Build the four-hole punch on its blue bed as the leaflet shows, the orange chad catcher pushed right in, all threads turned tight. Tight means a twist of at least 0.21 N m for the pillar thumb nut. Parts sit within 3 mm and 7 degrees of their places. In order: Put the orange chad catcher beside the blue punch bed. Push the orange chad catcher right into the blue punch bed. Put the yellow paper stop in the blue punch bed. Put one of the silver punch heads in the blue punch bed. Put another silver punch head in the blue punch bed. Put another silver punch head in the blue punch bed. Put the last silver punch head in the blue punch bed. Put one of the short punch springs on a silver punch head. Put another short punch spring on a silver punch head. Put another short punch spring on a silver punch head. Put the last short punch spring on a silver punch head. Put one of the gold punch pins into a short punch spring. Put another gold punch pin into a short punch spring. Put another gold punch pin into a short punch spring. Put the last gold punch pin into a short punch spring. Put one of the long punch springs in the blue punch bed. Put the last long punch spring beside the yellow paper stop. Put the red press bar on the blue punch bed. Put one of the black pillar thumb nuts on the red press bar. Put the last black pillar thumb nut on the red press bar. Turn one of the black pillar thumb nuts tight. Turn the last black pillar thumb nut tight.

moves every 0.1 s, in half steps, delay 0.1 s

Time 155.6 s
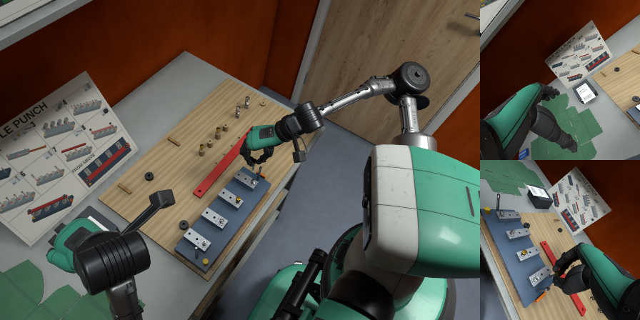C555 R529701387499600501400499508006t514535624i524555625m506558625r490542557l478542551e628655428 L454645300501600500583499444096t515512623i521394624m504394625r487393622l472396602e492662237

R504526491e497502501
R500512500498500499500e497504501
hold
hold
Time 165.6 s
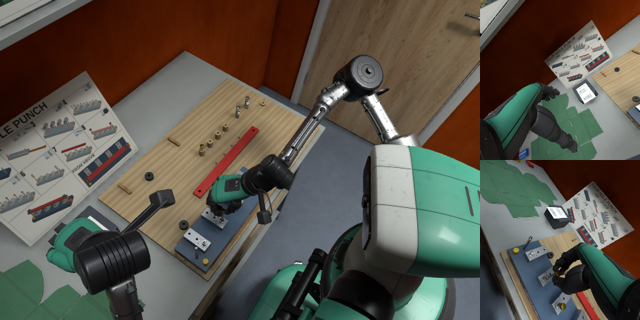C555 R507705351499600501400499508006t515535624i524556625m506557625r490543556l478542551e587641414 L454645300501600500583499445096t515512623i521394624m504394625r487393622l472396602e492662237

R501506503
R501514503498502499500
R499518502
R500518500
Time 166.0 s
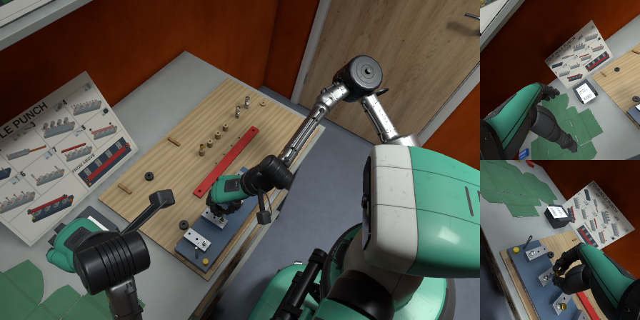C555 R507706352500600500400500508006t515535624i524556625m506557625r490543556l478542551e586642414 L454645300501600500583499444096t515512623i521394624m504394625r487393622l472396602e492662237

R500518500
R503518499
R500518500
R500518500
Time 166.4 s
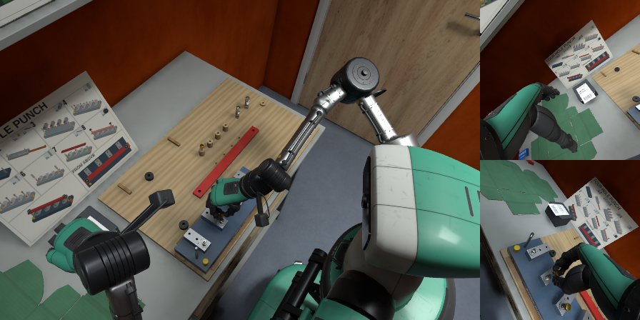C555 R507710352500600500400500509006t515535624i524556625m506557625r490543556l478542551e585643414 L453645300501600500583499445096t515512623i521394624m504394625r487393622l472396602e492662237

R500520500
R503524499
R502526501
R500524500e496502499
